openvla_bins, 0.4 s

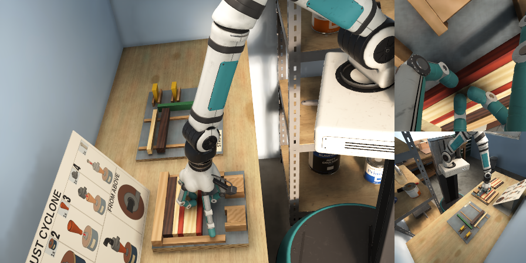R 5 192 1215, -1 74 67, -100 -3 1, 20, tips 0 -18 132, 109 -35 132, 10 15 133, -11 15 133, -111 -36 131. Base. Camera 985, -14 -74 -66

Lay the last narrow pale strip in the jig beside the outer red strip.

111 95 136 128 130 126 32 128 128 128 128 128 128 128 128 128 128 128 128 129 128 128 128 128 128
